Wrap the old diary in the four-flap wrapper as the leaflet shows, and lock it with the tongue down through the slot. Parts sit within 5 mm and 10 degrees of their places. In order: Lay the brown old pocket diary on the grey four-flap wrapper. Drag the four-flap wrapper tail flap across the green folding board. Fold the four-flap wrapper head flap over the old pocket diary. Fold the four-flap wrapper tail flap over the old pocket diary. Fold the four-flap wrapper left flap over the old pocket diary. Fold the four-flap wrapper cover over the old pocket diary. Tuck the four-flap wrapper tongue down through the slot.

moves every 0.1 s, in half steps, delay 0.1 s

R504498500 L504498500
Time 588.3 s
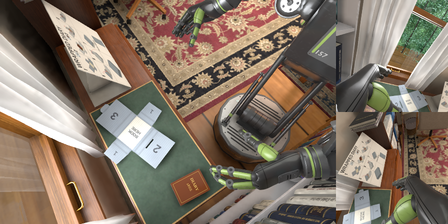C566 R513619369448565444461540583096t515488623i521606624m504606625r487607622l472604602e561562445 L536612273434552555566503575096t515512623i521394624m504394625r487393622l472396602e631646284

hold
R508502495496500496500
R513510487489500491500e496508504
R523516478481500483500e494512506
R532522468472502476500e491518509
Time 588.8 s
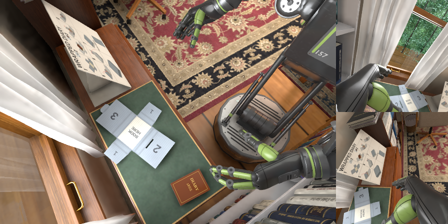C566 R514621368450564442462544581096t515488623i521606624m504606625r487607622l472604602e561562445 L536612273434552555566503576096t515512623i521394624m504394625r487393622l472396602e631646283

R541524459466502470500e489524509
R551524450459504463500e487528511
R560518440453506455500e485532511
R568510431448508449500e481538511
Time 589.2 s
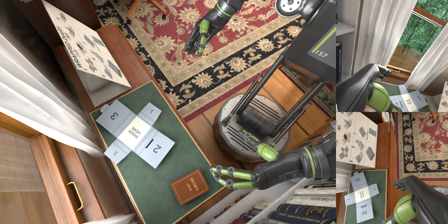C566 R523626359462558428477570568096t515488623i521606624m504606625r487607622l472604602e558567447 L536612273434552555565503576096t515512623i521394624m504394625r487393622l472396602e631646283

R575498425444510442500e479544511
R579480420439512434500e479548511
R579462418435516426500e477552510
R573442421434520418500e474556506
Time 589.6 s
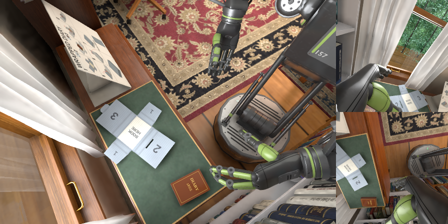C566 R539626342476536410518593533096t515488623i521606624m504606625r487607622l472604602e554575448 L536612273434552555565503576096t515512623i521394624m504394625r487393622l472396602e631646283

R565426427436522412500e472562502
R550412434439524406500e470564498
R532402444443526398500e469564492
R513400453447526393500e469564488
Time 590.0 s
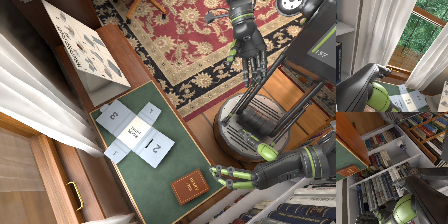C566 R552610326473508404575565484096t515488623i521606624m504606625r487607622l472604602e548587449 L536612273434552555565503576096t515512623i521394624m504394625r487393622l472396602e631646283

R494406464450526389500e469568482
R476418472456524385500
R462434476464522384500
R455458481472522384500
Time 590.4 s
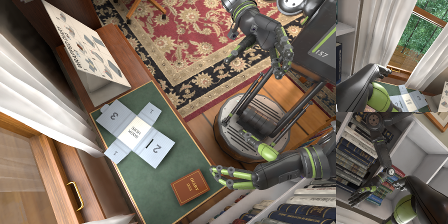C566 R550590318457504410588479457096t515488623i521606624m504606625r487607622l472604602e542600445 L536612273434552555565503576096t515512623i521394624m504394625r487393622l472396602e631646284

R453482481480520385500
R457506481488518389500
R465526480495516392500
R477544480501514398500
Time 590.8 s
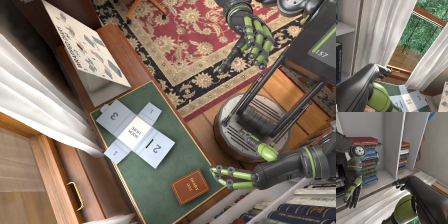C566 R540587314458530414532417455096t515488623i521606624m504606625r487607622l472604602e537611438 L536612273434552555565503576096t515512623i521394624m504394625r487393622l472396602e631646284

R491558481508512405500
R507564483514510413500
R519566487519508421500e485536457
R529564488519506431500
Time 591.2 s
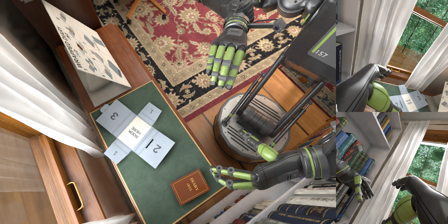C566 R537600310484558420465421450096t515488623i521606624m504606625r487607622l472604602e532619429 L536612273434552555565503576096t515512623i521394624m504394625r487393622l472396602e631646284

R536560492522504440500
R540552497523502448500
R540544501523502456500
R538538503522500464500
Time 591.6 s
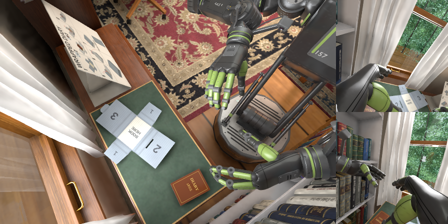C566 R545614309513571430432455442096t515488623i521606624m504606625r487607622l472604602e530625421 L536612273434552555565503576096t515512623i521394624m504394625r487393622l472396602e631646283

R534530504518500473500
R526522504513500481500
R518512503509498489500
R512506501506498494500
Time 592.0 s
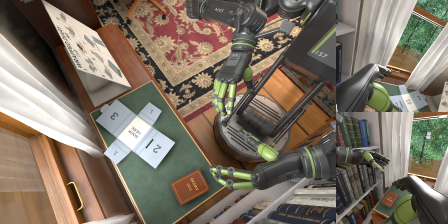C566 R552621310529575440425479438096t515488623i521606624m504606625r487607622l472604602e529627416 L536612273434552555565503576096t515512623i521394624m504394625r487393622l472396602e631646283

R506500502502500498500
hold
hold
hold
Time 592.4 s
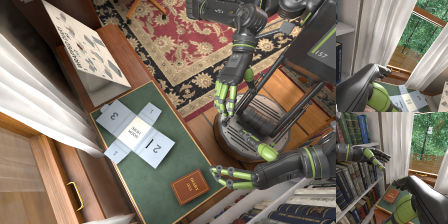C566 R553622310531575442425483437096t515488623i521606624m504606625r487607622l472604602e529627416 L536612273434552555565503576096t515512623i521394624m504394625r487393622l472396602e631646283

hold
hold
R504496500
R506494500
R506496500
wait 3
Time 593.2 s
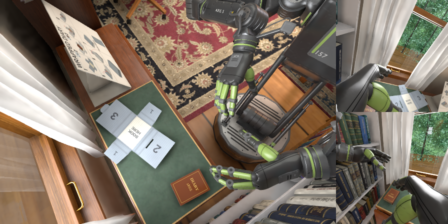C566 R554622310531575442425483437096t515488623i521606624m504606625r487607622l472604602e529627415 L536612273434552555565503576096t515512623i521394624m504394625r487393622l472396602e631646283

B501497500
B503491500
B506483499
B510476498
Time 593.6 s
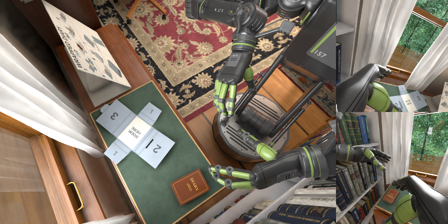C566 R552622311531576442425483437096t515488623i521606624m504606625r487607622l472604602e527627416 L534612273434551555565503576096t515512623i521394624m504394625r487393622l472396602e629646284

B513468498
B515461498
B517455498
B518451498
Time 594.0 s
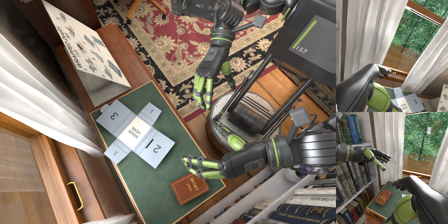C566 R536622317531576442424483437096t515488623i521606624m504606625r487607622l472604602e514627421 L518612279435552555566503575096t515512623i521394624m504394625r487393622l472396602e615646289

B520447498
B521443497
B522441497
B522441497
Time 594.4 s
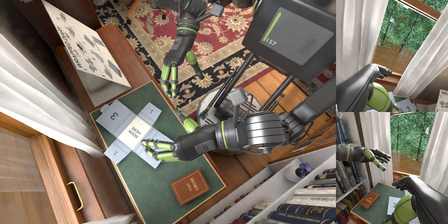C566 R511622326530575442423483438096t515488623i521606624m504606625r487607622l472604602e491627430 L493612289435552556567503574096t515512623i521394624m504394625r487393622l472396602e591646297

B522438500
B522440498
B521444496
L500500506 B519448495
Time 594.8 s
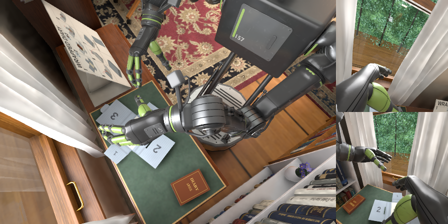C566 R487621336530576442424483438096t515488623i521606624m504606625r487607622l472604602e466624446 L468610300435552556567504574096t515512623i521394624m504394625r487393622l472396602e564646308

B516452494
B516458498
R474514508 B515465499
R493506511 B512472500
